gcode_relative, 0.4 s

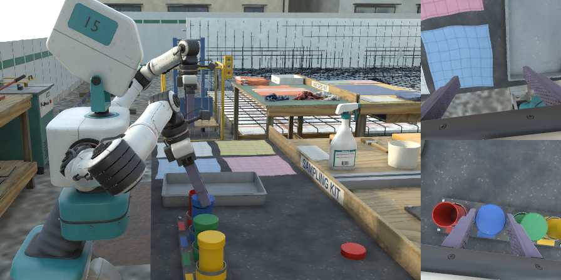R 344 -242 135, 37 0 -93, 0 -100 0, 60. L 348 293 228, 0 0 -100, 0 -100 0, 128. Base. Camera 232 -1326 558, 12 96 -24, 99 -12 0

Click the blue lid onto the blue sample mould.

T1 G91 G1 X-3.3 Y0.0 Z1.1 A-0.3 B-1.8 C0.0 S52.0
